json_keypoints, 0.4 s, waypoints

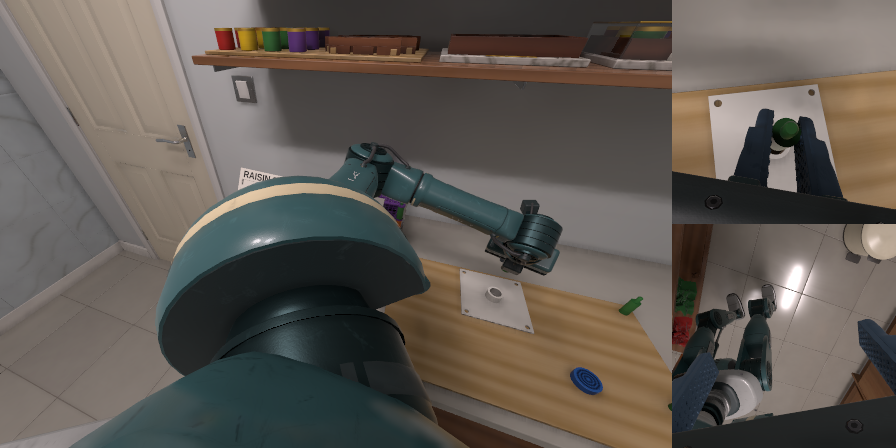R 284 -304 478, 0 0 -100, 0 -100 0, 110. L 544 403 151, 51 39 -77, 61 -79 1, 18. Base. Head 77 38. Camera 48 84 588, 18 77 -62, 97 -22 0
{"right": {"points": [284.3, -304.5, 597.6, 284.4, -239.4, 477.6, 284.2, -369.4, 477.5]}, "left": {"points": [482.7, 356.9, 243.1, 555.4, 388.2, 150.9, 532.1, 418.1, 150.5]}, "base": [0.0, 0.0, 0.000], "head": [1.346, 0.664]}

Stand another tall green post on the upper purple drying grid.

{"right": {"points": [284.3, -304.5, 597.8, 284.4, -239.5, 477.8, 284.3, -369.5, 477.7]}, "left": {"points": [430.4, 488.4, 276.7, 491.1, 536.7, 184.6, 476.5, 550.4, 184.3]}, "head": [1.344, 0.664]}
